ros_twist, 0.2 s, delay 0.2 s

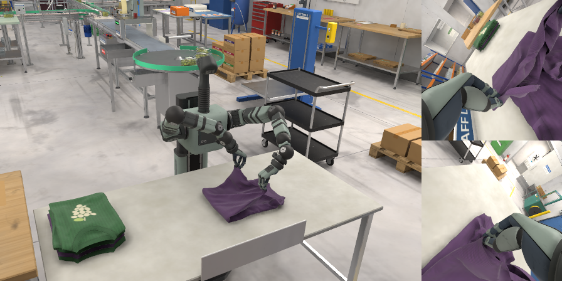R 350 50 946, 1 -6 -100, 5 100 -6, 0, tips 12 35 104, 18 43 106, 2 41 105, -10 38 102. L 573 53 944, 0 -5 -100, 7 100 -5, 0, tips 13 -30 106, 18 -42 105, 3 -43 107, -10 -38 102. Base. Camera 1806 -936 1925, -79 44 -43, 48 88 2

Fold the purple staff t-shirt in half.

right_twist: {linear: {x: 0.005, y: 0.118, z: -0.046}, angular: {x: -0.22, y: 0.03, z: 0.00}}
right_gripper: {position: 0.000}
right_thumb: {thumb_x: 0.000, thumb_y: 0.000, thumb_z: 0.000}
right_index: {index_x: 0.000, index_y: 0.000, index_z: 0.000}
right_middle: {middle_x: 0.000, middle_y: 0.000, middle_z: 0.000}
right_ring: {ring_x: 0.000, ring_y: 0.000, ring_z: 0.000}
left_twist: {linear: {x: 0.009, y: 0.092, z: -0.052}, angular: {x: -0.20, y: 0.02, z: 0.00}}
left_gripper: {position: 0.000}
left_thumb: {thumb_x: 0.000, thumb_y: 0.000, thumb_z: 0.000}
left_index: {index_x: 0.000, index_y: 0.000, index_z: 0.000}
left_middle: {middle_x: 0.000, middle_y: 0.000, middle_z: 0.000}
left_ring: {ring_x: 0.000, ring_y: 0.000, ring_z: 0.000}
cmd_vel: {linear: {x: 0.000, y: 0.000}, angular: {z: 0.00}}
